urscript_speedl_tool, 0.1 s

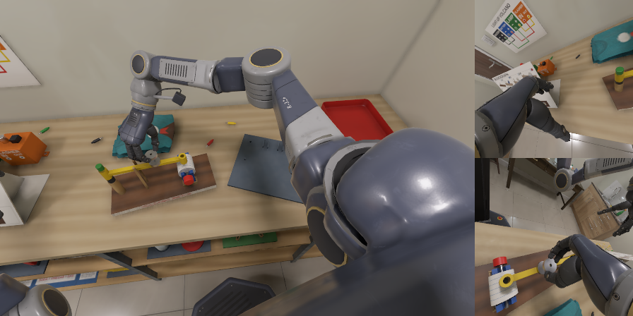R -257 490 381, -1 100 -1, -46 -1 -89, 25, tips 15 24 125, 24 65 125, 6 63 125, -10 43 56, -22 42 51. L -525 415 214, 0 100 0, 57 0 -82, 96, tips 15 12 123, 21 -106 124, 4 -106 125, -13 -107 122, -28 -104 102. Base. Camera 674, 0 80 60, 100 0 0

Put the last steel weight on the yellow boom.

speedl(in_tool([0.008, 0.006, 0.015, 0.00, 0.00, 0.00]), a=5) # right
rq_move(227) # right
set_thumb([0.000, 0.000, 0.000]) # right
set_index([0.000, 0.000, 0.000]) # right
set_middle([0.000, 0.000, 0.000]) # right
set_ring([0.000, 0.000, 0.000]) # right
set_little([0.000, 0.000, 0.000]) # right
speedl(in_tool([0.000, 0.000, 0.000, 0.00, 0.00, 0.00]), a=5) # left
rq_move(0) # left
set_thumb([0.000, 0.000, 0.000]) # left
set_index([0.000, 0.000, 0.000]) # left
set_middle([0.000, 0.000, 0.000]) # left
set_ring([0.000, 0.000, 0.000]) # left
set_little([0.000, 0.000, 0.000]) # left
set_base([0.000, 0.000, 0.00])
